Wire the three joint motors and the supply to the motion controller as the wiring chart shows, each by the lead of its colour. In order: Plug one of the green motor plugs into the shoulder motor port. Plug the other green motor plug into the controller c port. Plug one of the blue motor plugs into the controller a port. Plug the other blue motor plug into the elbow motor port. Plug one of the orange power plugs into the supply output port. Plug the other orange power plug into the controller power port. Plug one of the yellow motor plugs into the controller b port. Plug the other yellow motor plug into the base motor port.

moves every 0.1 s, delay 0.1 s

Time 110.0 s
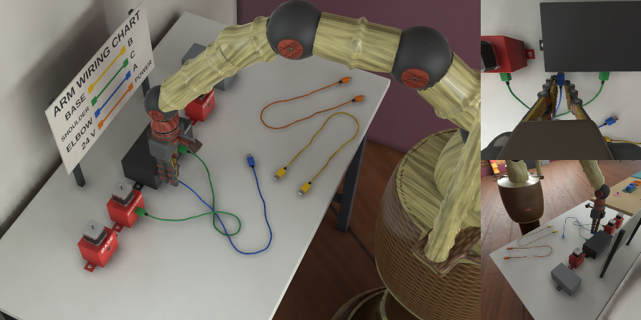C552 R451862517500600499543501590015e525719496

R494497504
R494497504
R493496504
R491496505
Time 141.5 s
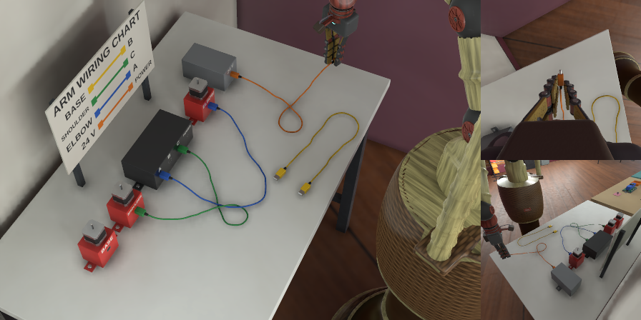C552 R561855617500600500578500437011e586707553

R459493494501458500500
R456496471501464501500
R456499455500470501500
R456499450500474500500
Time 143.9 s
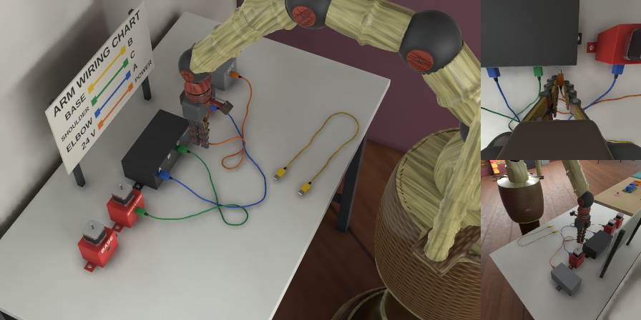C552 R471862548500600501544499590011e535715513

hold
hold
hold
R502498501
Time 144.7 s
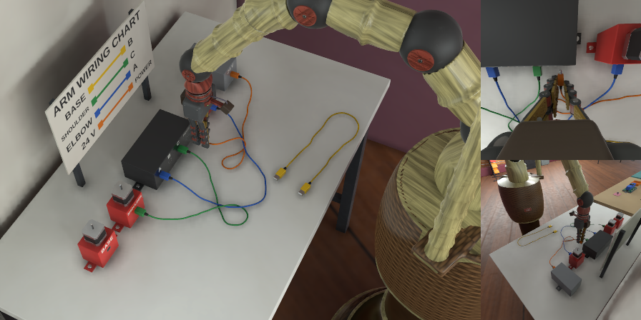C552 R471862548500600500544500590011e535716513

R502498500
hold
R500498501
R497498501500499500500
R495498502
R495498502
R496497502
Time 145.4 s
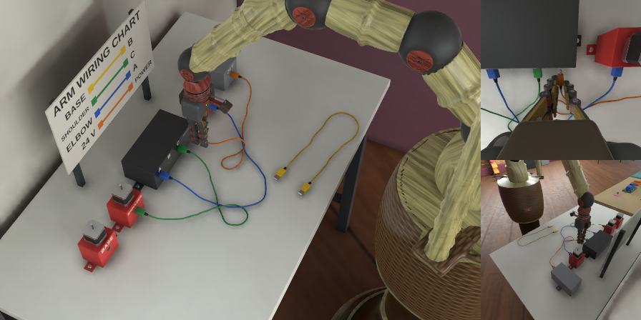C552 R469862549500600500543499590011e534717514

R497497502
R497498502
R496498503
R495497503
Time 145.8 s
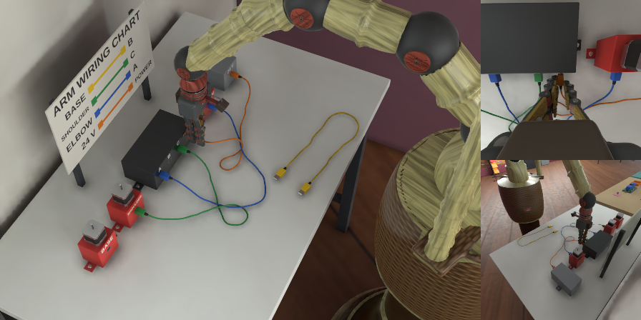C552 R468863549501600500543500590011e533718514

R494497504
R493496504
R492496505
R491495506
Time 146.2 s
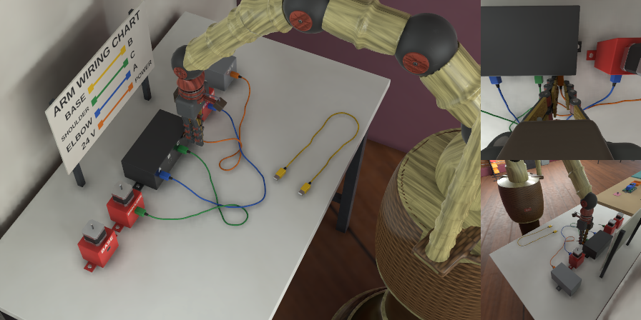C552 R467862550502600499543500590011e533720515

R490495506
R490495506
hold
R495495503
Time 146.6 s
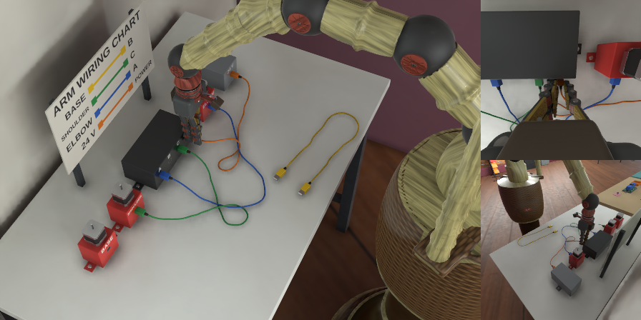C552 R466862550502600499543500590011e532721515

R497496502
R499496502
R501496501
R503497500
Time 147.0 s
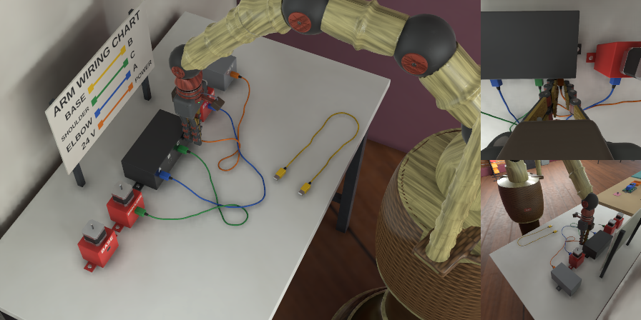C552 R466862550501600500543500590011e533720515

R505497499
hold
hold
hold
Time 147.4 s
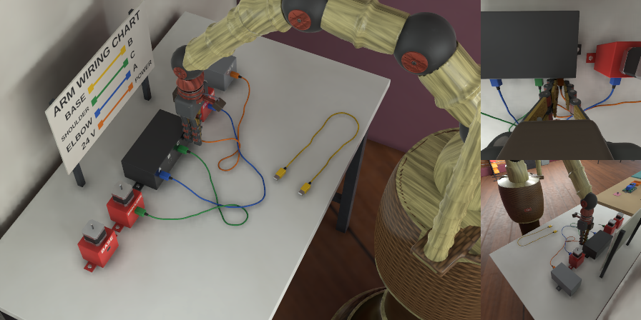C552 R466863550500600500543500590011e533719514

R502497499500500500500
hold
hold
hold
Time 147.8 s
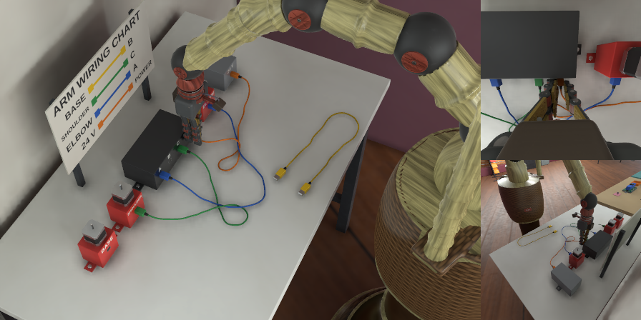C552 R466863550500600500543500590011e533719514

R503497500500500500524
hold
hold
hold
hold
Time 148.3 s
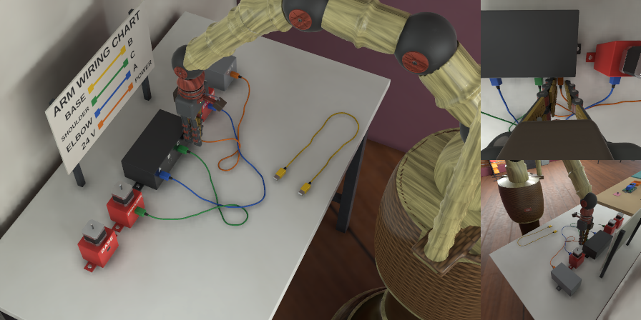C552 R466862550500600500543500590025e533719514

hold
hold
R501498499
R503494499
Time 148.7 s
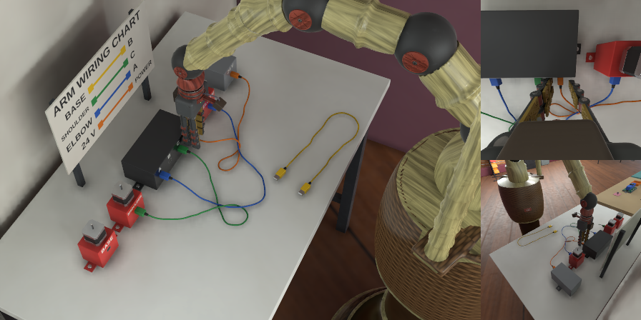C552 R466862550500600500543500590036e533719514

R506483498500499500500
R515473495500494500500
R530470490500483500500
R546478484499472500500
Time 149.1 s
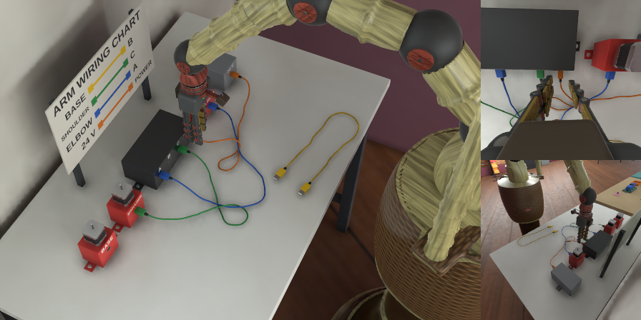C552 R471854548500600501534499594036e538709512

R557490480499464499500
R562499479500460499500
R563504479500459499500
R562504479500459499500
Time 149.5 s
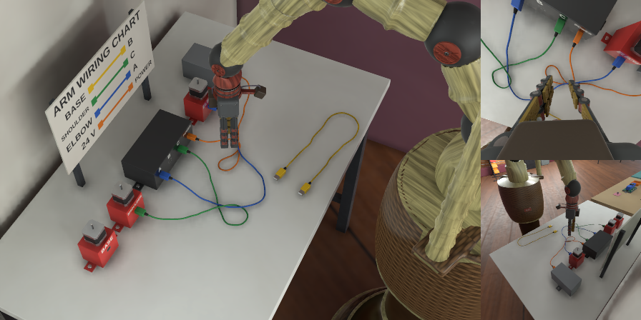C552 R495853540499600500482499598036e548697509

R560503479500461499500
R555502480500464499500
R547501484499469499500
R538501487499475499500
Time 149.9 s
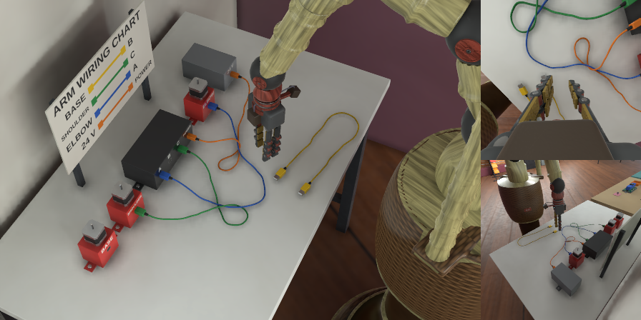C552 R516854531500600500436500577036e557691507

R529501490500481499500
R520501493500487499500
R511499496500493499500
R504499499500498500500
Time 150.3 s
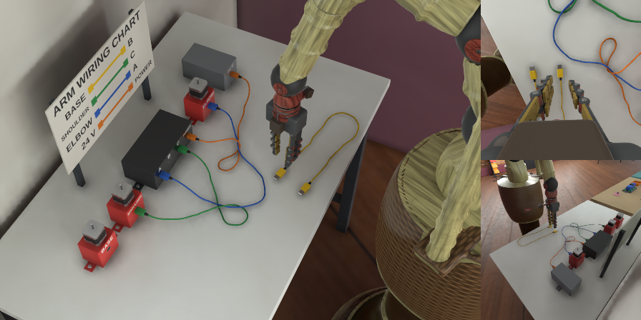C552 R525855528500600500422500563036e559689506

hold
hold
R500509501500501500500
R500521501
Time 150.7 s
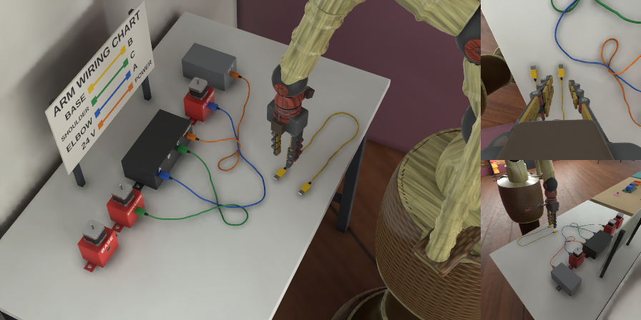C552 R524856528500600500422500563036e559690507

R500531500499501500500
R500530500500501500500
R501524500
R502515500
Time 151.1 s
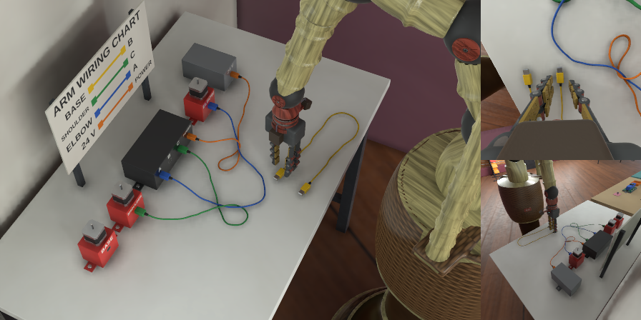C552 R524869529501600500423501564036e553700510

R502506500
R502501500500500501500
hold
hold
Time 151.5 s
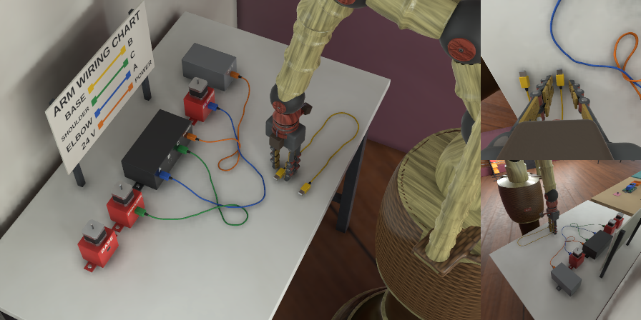C552 R524870529500600500423500564036e552701511

hold
R501498500500500500464
hold
hold
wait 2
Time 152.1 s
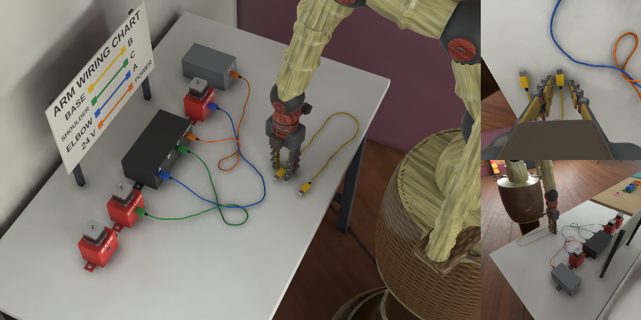C552 R524870529500600500423501564028e552701511

hold
hold
hold
hold
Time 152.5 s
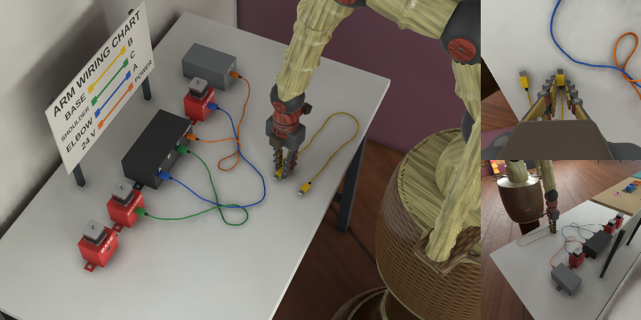C552 R524870529500600500423501564016e552701511

hold
R501492500
R501480500
R495466499500504500500
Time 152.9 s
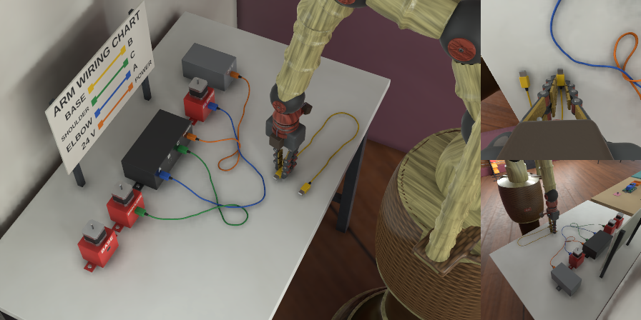C552 R524869529500600500423500564015e553699510

R485456497500512500500
R468462495500523500500
R451480492500534500500
R440497490499542500500
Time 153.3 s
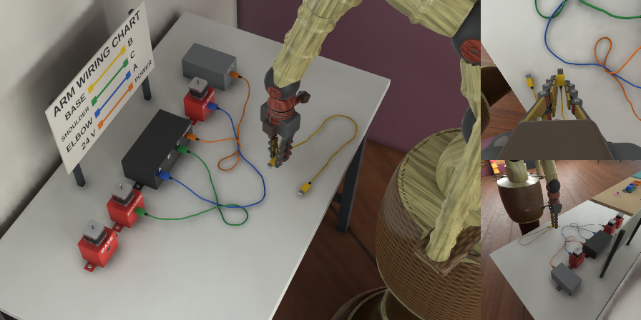C552 R516855527500600500439500579015e554691504

R436503490499545500500
R437502491500545501500
R439501490500545502500
R441502492500542502500
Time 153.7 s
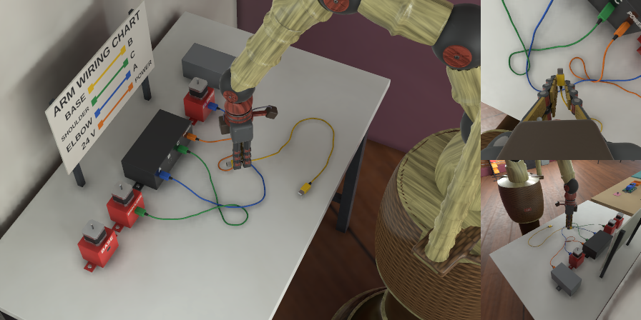C552 R489856524502600500496500600015e542700500

R445504495500536502500
R452507500500527501500
R461510505500516501500
R472509508500508501500
